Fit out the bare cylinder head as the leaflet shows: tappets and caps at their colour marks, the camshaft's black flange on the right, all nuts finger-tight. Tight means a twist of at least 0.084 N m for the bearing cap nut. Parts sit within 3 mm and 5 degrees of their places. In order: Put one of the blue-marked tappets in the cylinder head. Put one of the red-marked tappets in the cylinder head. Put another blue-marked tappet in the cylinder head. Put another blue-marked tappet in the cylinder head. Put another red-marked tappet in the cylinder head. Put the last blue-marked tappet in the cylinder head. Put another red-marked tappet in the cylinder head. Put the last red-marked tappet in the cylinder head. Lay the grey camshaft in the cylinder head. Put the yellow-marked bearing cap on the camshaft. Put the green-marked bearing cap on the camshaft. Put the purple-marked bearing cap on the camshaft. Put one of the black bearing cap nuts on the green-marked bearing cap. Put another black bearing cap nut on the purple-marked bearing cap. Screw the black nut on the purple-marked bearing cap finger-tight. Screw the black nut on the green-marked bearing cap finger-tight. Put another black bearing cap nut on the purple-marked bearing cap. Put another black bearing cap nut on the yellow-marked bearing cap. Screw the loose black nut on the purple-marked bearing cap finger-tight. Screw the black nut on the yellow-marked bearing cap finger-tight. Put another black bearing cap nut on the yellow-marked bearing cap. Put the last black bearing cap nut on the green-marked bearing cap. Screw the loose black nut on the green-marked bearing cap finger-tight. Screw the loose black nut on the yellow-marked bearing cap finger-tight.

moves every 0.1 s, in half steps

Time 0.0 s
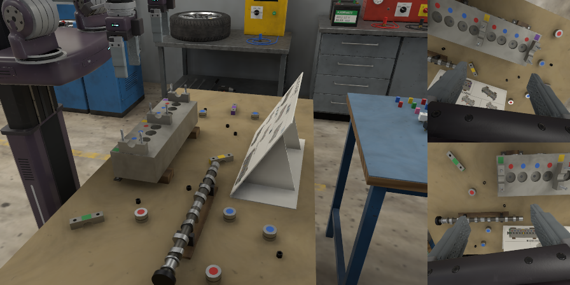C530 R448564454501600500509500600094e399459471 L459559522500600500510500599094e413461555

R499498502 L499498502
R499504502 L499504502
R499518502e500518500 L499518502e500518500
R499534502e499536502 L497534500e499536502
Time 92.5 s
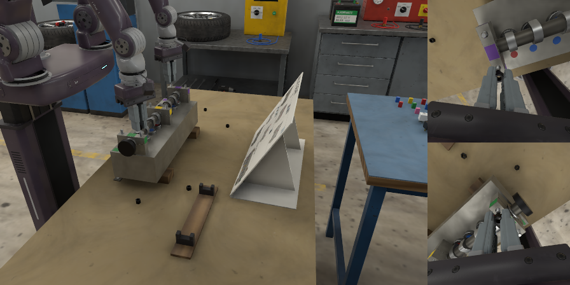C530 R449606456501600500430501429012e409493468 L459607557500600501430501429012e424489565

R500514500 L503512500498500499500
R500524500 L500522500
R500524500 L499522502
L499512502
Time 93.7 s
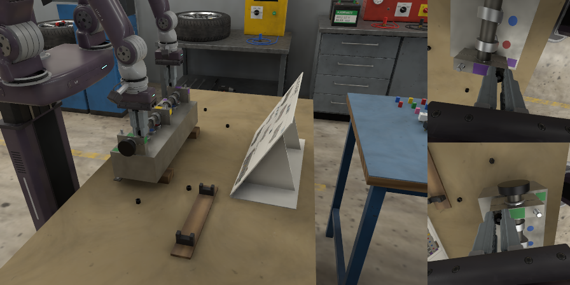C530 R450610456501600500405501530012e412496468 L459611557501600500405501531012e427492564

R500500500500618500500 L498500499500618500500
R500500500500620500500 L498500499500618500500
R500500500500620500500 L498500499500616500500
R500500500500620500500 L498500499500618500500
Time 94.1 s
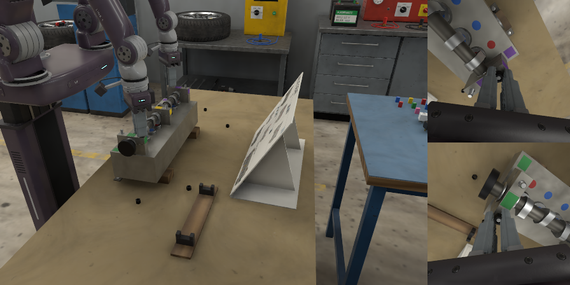C530 R450610456500600500463500593012e412496468 L459611557501600500462500593012e427492564

R500500500500618500500 L498500499500618500500
R499500502500618500500 L497500500500618500500
R497500500498618499500 L497500500500616500500
R497500500498620499500 L497500500500616500500
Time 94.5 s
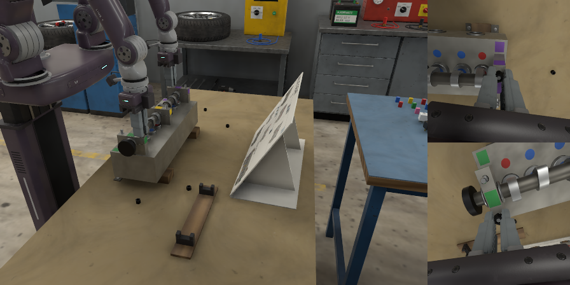C530 R450611456501600499547500588012e412496468 L459611557500600500547500588012e427492564

R497500500501618498500 L497500500500618500500
R497500500501618498500 L497500500500618500500
R499500502500618500500 L497500500500616500500
R499500502500618500500 L497500500500618500500
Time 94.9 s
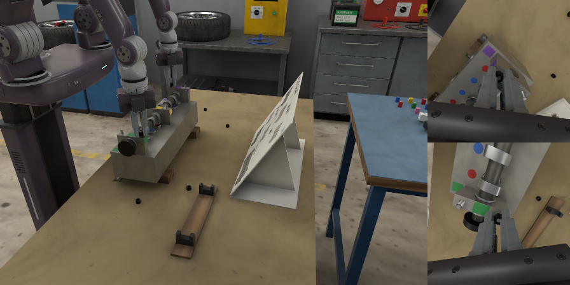C530 R450611456501600500595500530012e412496468 L459611556500600500595500531012e427492564

R499500502500616500500 L497500500500618500500
R499500502500616500500 L497500500500616500500
R499500502498618499500 L497500500500616500500
R499500502498618499500 L499500502500618500500
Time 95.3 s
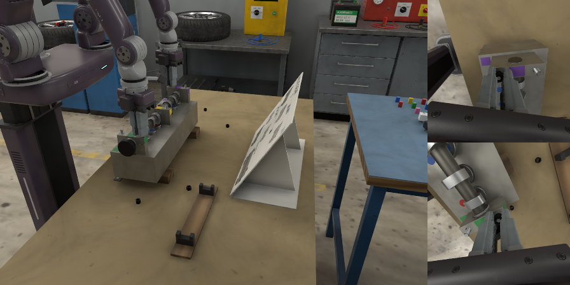C530 R450611456501600500578499438012e412496468 L459611557500600500579500438012e427492564

R499500502500618500500 L499500502500618500500
R499500502501610498500 L499500502500610500500
R499500502498570499500 L499500502500570500500
hold
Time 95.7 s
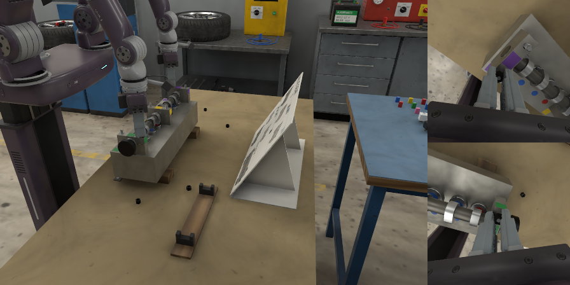C530 R450611456501600500528499404012e412496468 L459611557500600500528500404012e428492564

hold
hold
R499498502500500500510 L500500500500500500510
hold
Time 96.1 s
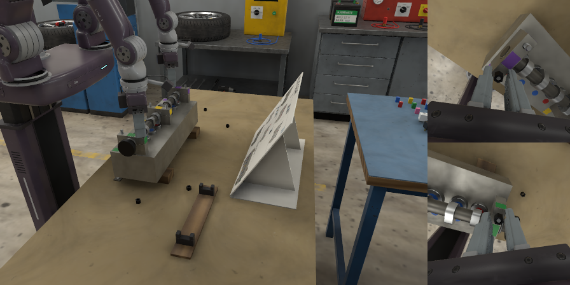C530 R450611456501600500526499403022e412496468 L459611556500600500527500404022e428492564

L497498500
hold
R497498500500490500500 L497498500500474497500
R497498500500474500500 L499498502500428497500
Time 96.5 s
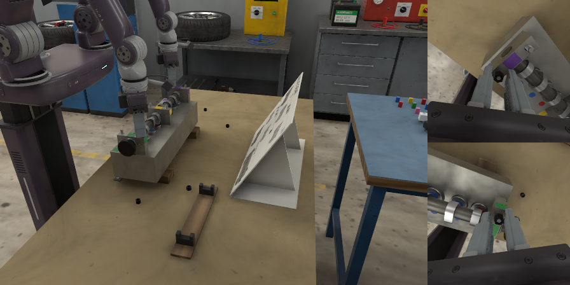C530 R450611456500600500531499405022e412495468 L459611557501600500540500408022e427492564

R500498500501472498500 L499498502500394500500
L498498499500384500500
R499498502500496500500 L498500499500384500500
R497498500 L499500502500384500500
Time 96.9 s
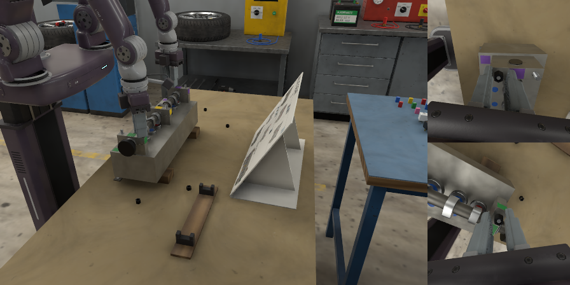C530 R450610456501600500541500409022e412495468 L459611556500600500595500470022e427492564

L499498502500382500500
L497498500500382500500
L497498500500382500500
L499498502500382500500
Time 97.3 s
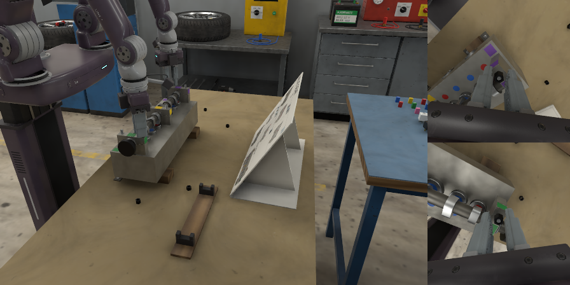C530 R450610456501600500541500409022e412495468 L459611557500600500584499554022e427492564

L500498500500382500500
L498500499500384500500
L497500500498384499500
L497498500498382499500
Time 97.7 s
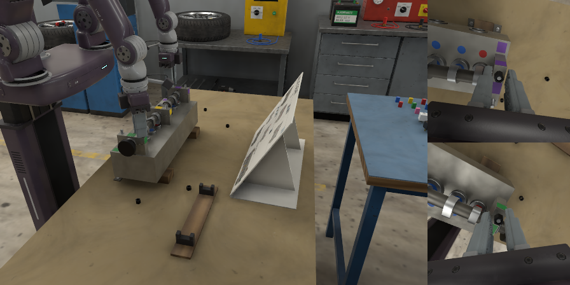C530 R450610456501600500541500409022e412495468 L459611557501600500513500599022e427492564

L499498502500382500500
L499498502500384500500
L497498500500382500500
L497498500500382500500
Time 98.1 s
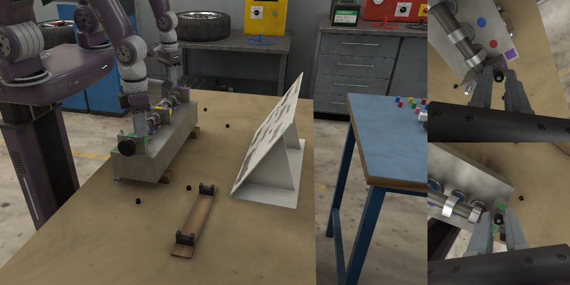C530 R450610456501600500541500409022e412495468 L459611557500600500432500573022e427492564

L497498500498382499500
L497498500498384499500
L497498500500384500500
L500500500500382500500
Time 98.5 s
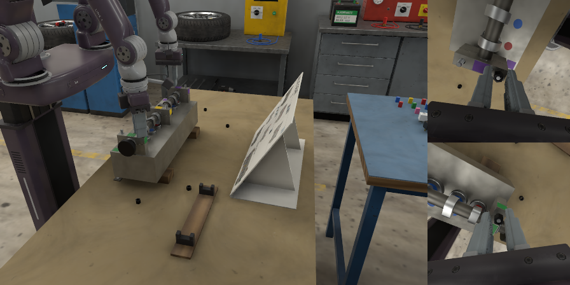C530 R450610456501600500541500409022e412495468 L459611557500600500400500495022e427491564

L500500500500382500500
L497498500500382500500
L497498500500408500500
L497498500500456500500
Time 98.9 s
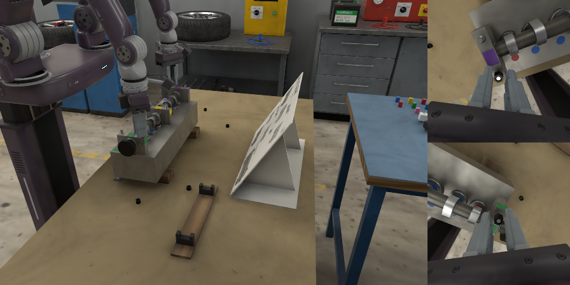C530 R450610456501600500541500409022e412495468 L459611556500600500429500430022e428492564

L499498502501490498500
hold
L497500500500500500500
R499498502500500500478 L497500500500500500478
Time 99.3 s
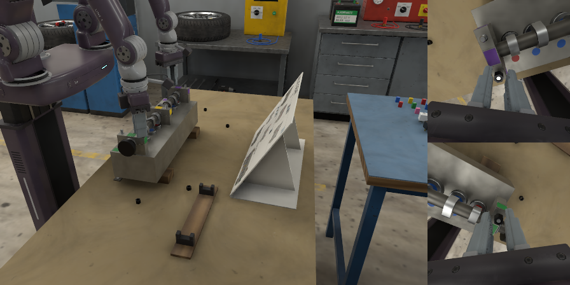C530 R450610456501600500541500409022e412495468 L459611557500600500430500429022e427491564

hold
hold
hold
R497500500500516500500 L498498499500526500500
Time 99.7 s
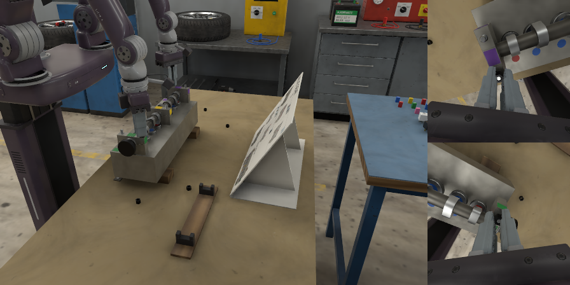C530 R450610456501600500540500408012e412495468 L459611557500600500429500430012e427492564

R497500500500544500500 L498498499500572500500
R497500500500548500500 L498498499500606500500
R497500500500526500500 L498498499500618500500
L497498500500618500500
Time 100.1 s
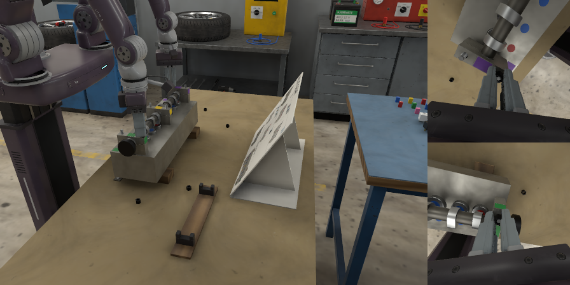C530 R450610456501600500516500401012e412495468 L459611557501600500400501499012e428492564

L497498500500618500500
L497498500500618500500
L497498500500616500500
L497498500500616500500
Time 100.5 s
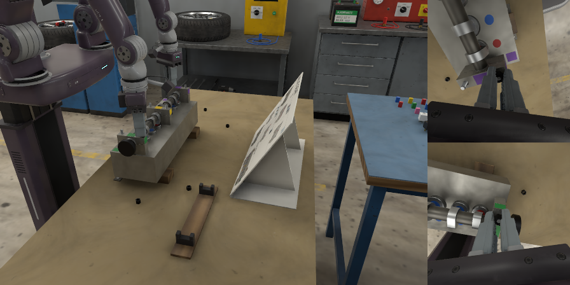C530 R450610456501600500516500401012e412495468 L459611557501600500435500576012e428491564

L497498500500618500500
L497498500500618500500
L497498500500618500500
L497498500502618501500
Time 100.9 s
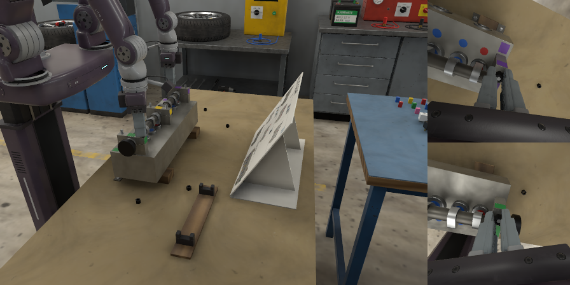C530 R450610456501600500516500401012e412495468 L459611557501600500506500600012e428491564

L497498500502618501500
L497498500500616500500
L497498500500616500500
L497498500500618500500
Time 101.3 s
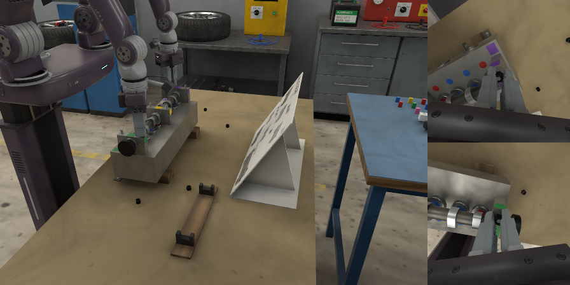C530 R450610456501600500516500401012e412495468 L459611557500600500586500551012e428491564

L497498500500618500500
L497498500500618500500
L497498500500618500500
L497498500500616500500
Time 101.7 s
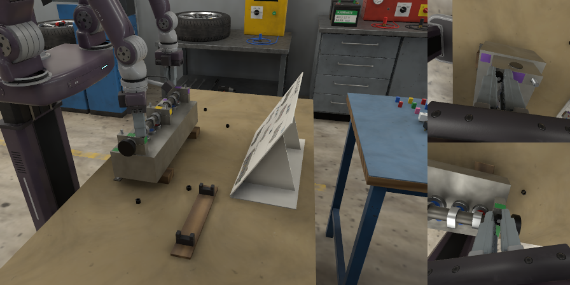C530 R450610456501600500516500401012e412495468 L459611557500600500597500477012e428491564

L497498500500616500500
L497498500500618500500
L497498500500618500500
L497498500500590500500
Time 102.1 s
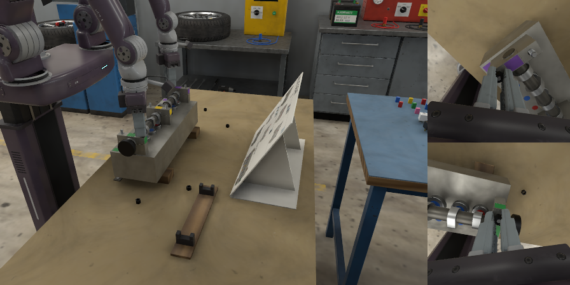C530 R450610456501600500516500401012e412495468 L459611557500600500537500407012e428492564

L497498500500544500500
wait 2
L497498500500500500500
hold
R497500500500502500510 L498498499500500500510
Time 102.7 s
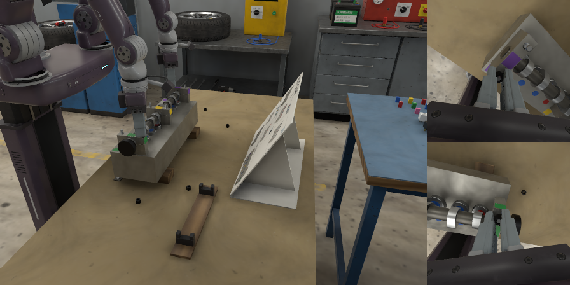C530 R450610456501600500516500401012e412495468 L459611557500600500527500404012e428491564

hold
hold
L499498502
R500498500500474500500 L499498502500474500500
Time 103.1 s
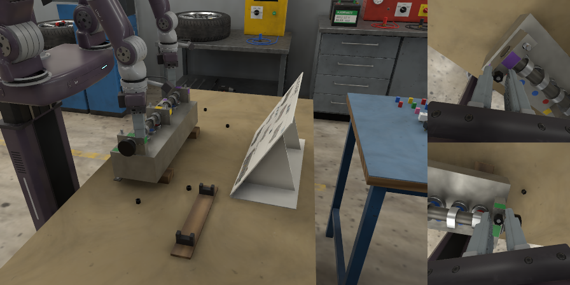C530 R450611456501600500517500401022e412496468 L459611557500600500529500404022e428492564

R499498502500426500500 L499498502500428500500
R499498502500394500500 L497500500500394500500
R497498500500384500500 L497500500500384500500
R497498500501382498500 L497498500500382500500
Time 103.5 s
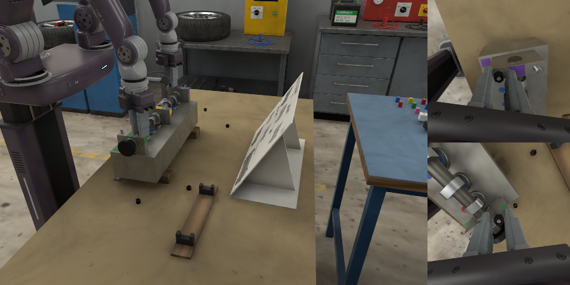C530 R450611456500600500581499441022e412496468 L459611557500600500587500450022e428492564

R497498500501382498500 L499498502500382500500
R498498499500384500500 L499498502500384500500
R500498500500382500500 L498498499500384500500
R499498502500382500500 L498498499500382500500
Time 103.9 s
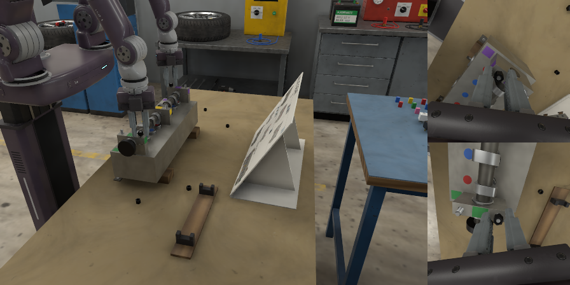C530 R450611456501600500597499524022e412496468 L459611556500600500594500534022e428491564

R497498500500382500500e501500498 L497500500500382500500e494504501
R497498500500384500500 L499500502500382500500
R497498500500384500500 L499498502500382500500
R499498502500382500500 L499498502500384500500
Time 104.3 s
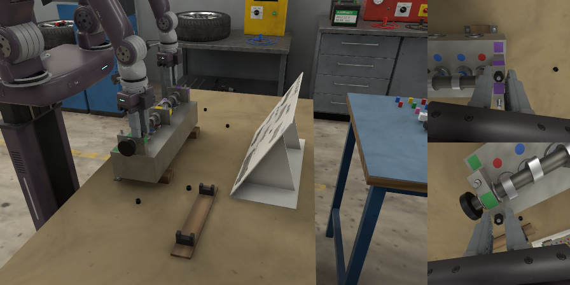C530 R450610456501600500554500584022e412495468 L459611557500600500544500590022e427492564

R499500502500382500500 L497498500500384500500
R500498500500382500500 L498498499500382500500
R498498499500382500500 L498498499500382500500
R497498500500384500500 L497498500500384500500
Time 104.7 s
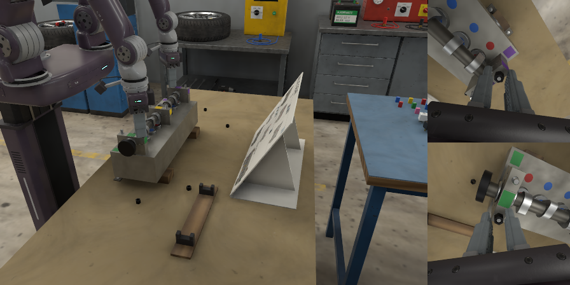C530 R450611456501600500460500591022e412495468 L459611556500600500450500586022e427492564

R497498500500384500500 L497498500500384500500
R499498502500382500500 L499498502500382500500
R499498502500382500500 L499500502498382499500
R497498500498384499500 L499500502500382497500
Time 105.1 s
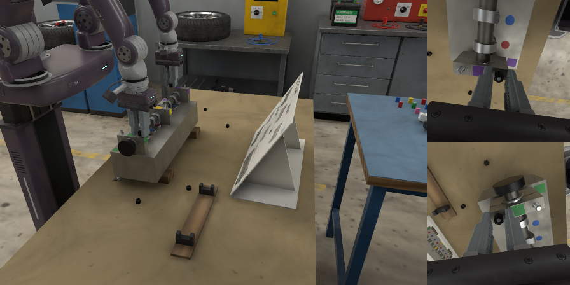C530 R450610456500600500404500528022e412495468 L459611557500600500401500516022e428492564

R498498499500384497500 L497498500500382500500
R497498500500382500500 L497498500500384500500
R497500500500382500500 L498498499500384500500
R499500502500410500500 L498498499500408500500
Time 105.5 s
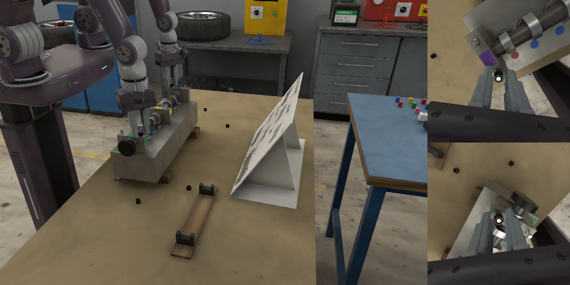C530 R450611456501600500416501446022e412495468 L459611556500600500422500437022e428492564

R499498502500456500500 L499498502500454500500
R497498500500488500500
R497498500
hold
hold
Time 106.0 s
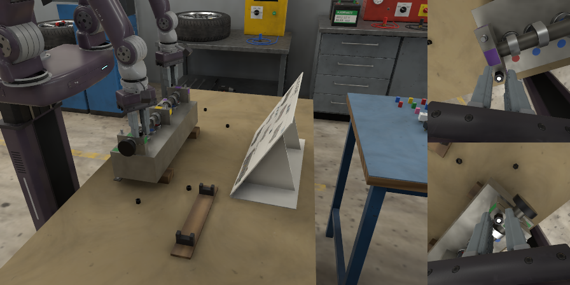C530 R450611456501600500422500437022e412495468 L459611557500600500430500429022e428492564

R500498500500500500478 L498500499500500500478
hold
L497498500
hold
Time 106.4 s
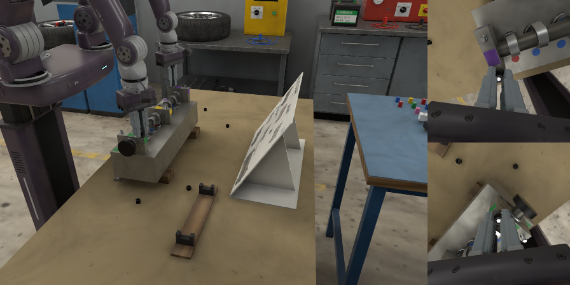C530 R450611456500600500422500437012e412495468 L459611557500600500430500429012e428492564

R499498502501508498500 L497498500500508500500
R499498502501548498500 L497498500500550500500
R499498502500592500500 L497498500500592500500
R499498502500614500500 L497498500500612500500
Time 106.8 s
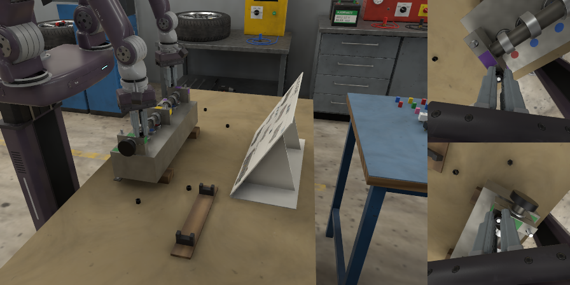C530 R450611456501600500405501467012e412495468 L459611556500600500410500457012e428492564

R499498502500618500500 L497498500500616500500
R499498502500618500500 L499498502500618500500
R499498502500616500500 L499498502500618500500
R499500502500616500500 L499498502500618500500
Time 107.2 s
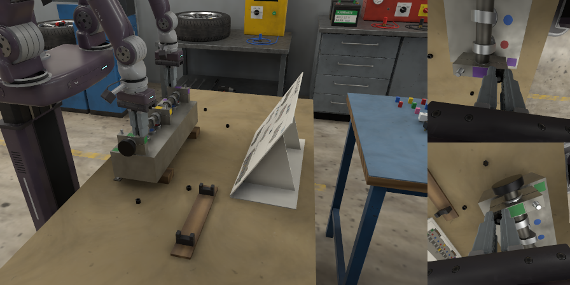C530 R450611456501600500409501542012e412495468 L459611556500600500405500531012e428492564

R499500502500618500500 L499498502500616500500
R499500502500618500500 L499498502500616500500
R499500502500618500500 L499498502500618500500
R499500502500616500500 L500498500500618500500
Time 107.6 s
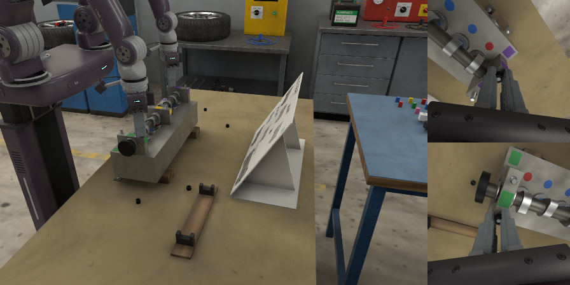C530 R450611456501600500484500599012e412495468 L459611557500600500473500596012e428492564

R499500502500618500500 L500498500500618500500
R499500502500618500500 L500498500500618500500
R499500502500618500500 L500498500500618500500
R499500502500616500500 L500498500500616500500
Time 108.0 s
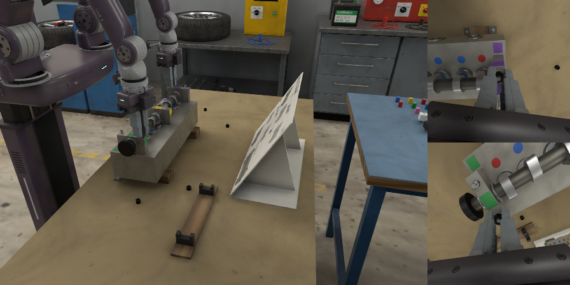C530 R450611456501600499566500575012e412496468 L459611557500600500557500582012e428492564

R499500502501616498500 L498498499500616500500
R499500502501618498500 L498498499500618500500
R499500502500618500500 L498498499500618500500
R499500502500618500500 L498498499500618500500
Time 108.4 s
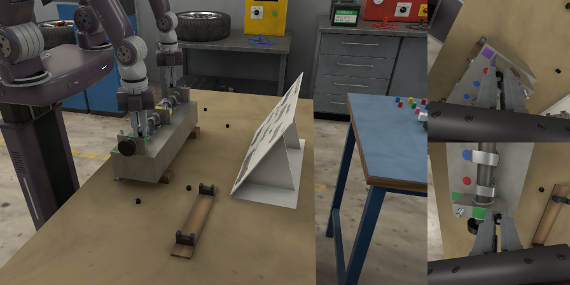C530 R450611456500600499600500498012e412496468 L459611557500600500600500510012e428492564

R499500502501618498500 L498498499500618500500
R499500502501618498500 L498498499500618500500
R499500502500616500500 L498498499500618500500
R499500502500616500500 L498498499500616500500
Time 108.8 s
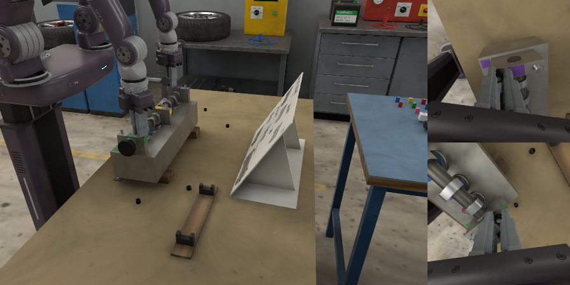C530 R450611456500600500563500422012e412496468 L459611557500600500571500430012e428492564

R499500502498610499500 L498498499500608500500
R499500502498570499500 L497498500500570500500
R499498502500526500500
hold
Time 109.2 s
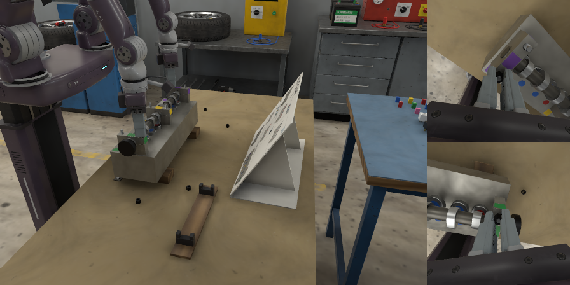C530 R450611456501600500516499401012e412496468 L459611557500600500527500404012e428492564

hold
R499498502501498498510 L497498500500500500510
hold
hold
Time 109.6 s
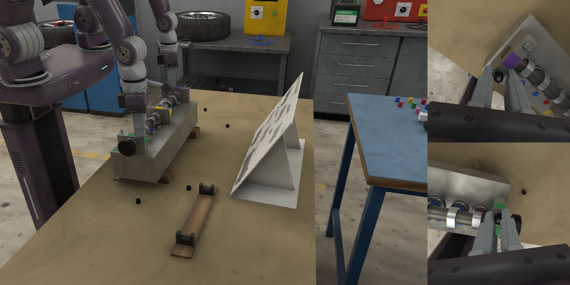C530 R450611456501600500515500401012e412495468 L459611557500600501527500404022e428492564

R499498502500500500500
hold
hold
R498500499500492500500 L498500499498492499500
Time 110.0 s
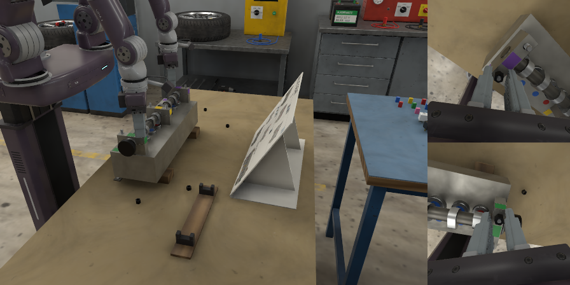C530 R450611456501600500515500401022e412496468 L459611557500600501527500404022e428492564

R498500499500452500500 L498500499498452499500
R497498500500408500500 L497498500500408500500
R499498502500386500500 L499498502500388500500
R499498502500382500500 L499498502500382500500
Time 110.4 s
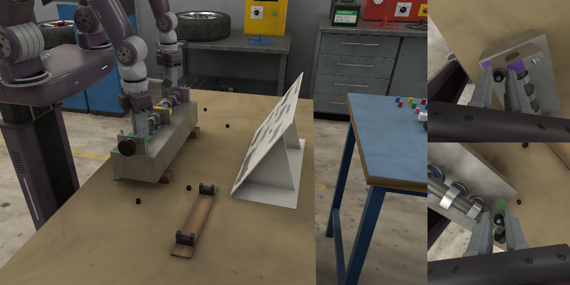C530 R450611456501600500566499425022e412496468 L459611556501600500574500433022e428492564

R497498500500382500500 L499498502500382500500
R497498500501384498500 L497498500500384500500
R497498500501384498500 L497498500500384500500
R497498500500382500500 L497498500500382500500
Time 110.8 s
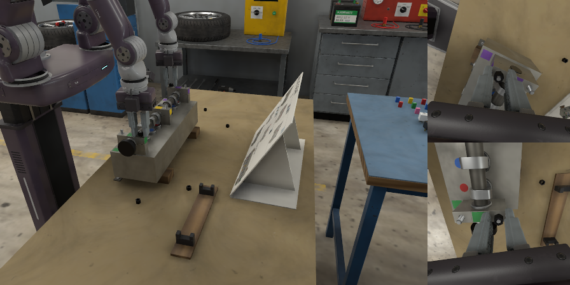C530 R450611456501600500600499502022e412495468 L459611557500600500599499513022e428492564

R499498502500382500500 L497498500500382500500
R500500500500382500500 L500500500500382500500
R498500499500382500500 L500500500500382500500
R497498500500384500500 L497498500498384499500
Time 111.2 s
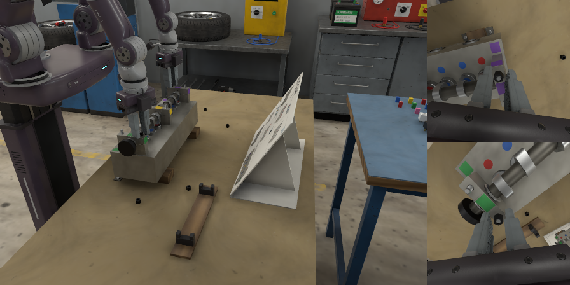C530 R450611456501600500570499571022e412496467 L459611557500600501562499578022e428492564

R497498500500384500500 L497498500498384499500
R497498500500382500500 L497498500500382500500
R499498502500382500500 L497498500500382500500
R499498502500382500500 L499498502500382500500
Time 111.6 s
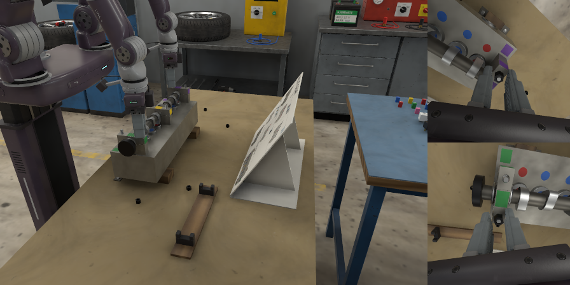C530 R450611456501600500491500600022e412496467 L459611557500600500480500598022e428492564

R499498502498384499500 L499500502498384499500
R497498500498384499500 L497500500498384499500
R497498500500382500500 L497498500500382500500
R498498499500382500500 L497498500500382500500
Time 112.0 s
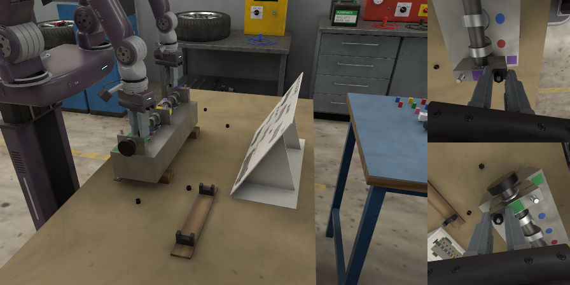C530 R450611456501600500418501557022e412496468 L459611557500600500412500548022e428492564

R500498500500382500500 L498498499500382500500
R499498502500384500500 L500498500500384500500
R497498500500384500500 L499498502500384500500
R497498500500390500500 L497498500498390499500
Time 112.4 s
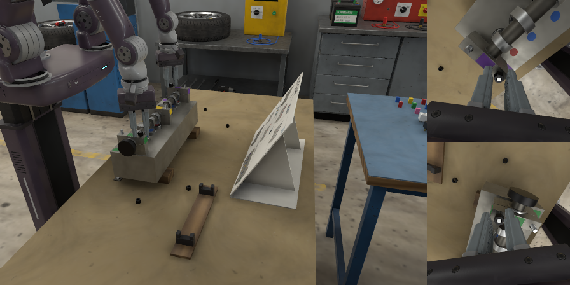C530 R450611456500600500407500464022e412496468 L459611557500600500411500454022e428492564

R497498500501430498500 L497498500500430497500
L499498502500474500500
hold
hold
